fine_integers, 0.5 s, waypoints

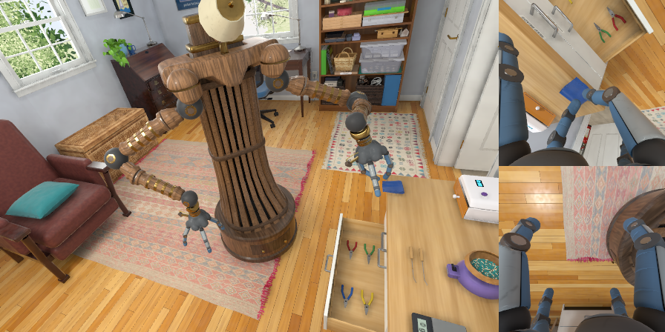R 290 -399 517, 0 0 -100, 0 100 0, 195, tips 0 -110 179, 109 0 179, 0 109 179, -109 0 179. L 683 403 836, 36 25 -90, -64 -63 -44, 12, tips 0 15 179, 143 0 160, 0 -16 179, -146 0 158. Camera 1330 -374 1632, -78 23 -58, 39 91 -16
29028,-39937,51700,-4,-31400,21,19540,0,-10963,17891,10941,1,17898,2,10942,17898,-10941,2,17898,68268,40309,83576,-25152,10732,-3363,1174,0,1500,17913,14317,0,16014,-7,-1634,17869,-14579,1,15781

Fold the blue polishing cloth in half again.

29063,-39935,51674,-3,-31390,40,19540,0,-10956,17894,10936,2,17900,2,10936,17900,-10936,2,17900,71177,42858,83473,-27975,11554,-702,0,0,537,17920,14615,0,15726,-7,-769,17890,-14621,1,15768
